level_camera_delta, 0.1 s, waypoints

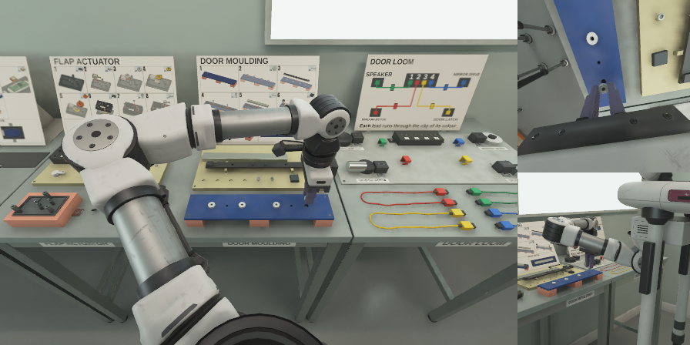R 126 444 376, 0 100 -1, 0 1 100, 17. Base. Head 0 44. Camera 509, 0 69 72, 100 0 0

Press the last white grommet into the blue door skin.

R500521500500500500483 B500500500 E496499
